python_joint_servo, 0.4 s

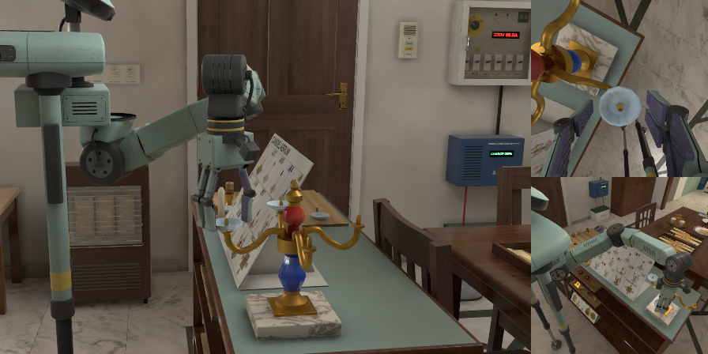R joints 28 115 83 81 67 100 -42, 395 -523 204, 2 -1 -100, -94 -34 -1, 70. Torso joints 618. Base. Camera 139 -1622 515, 28 94 -21, 96 -28 2
arm.servo_j([0.489, 2.005, 1.448, 1.410, 1.174, 1.746, -0.734])
arm.gripper.move(0.070)
torso.move(0.618)
base.move(0.000, 0.000, 0.000)

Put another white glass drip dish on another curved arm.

arm.servo_j([0.480, 2.029, 1.427, 1.398, 1.154, 1.772, -0.726])
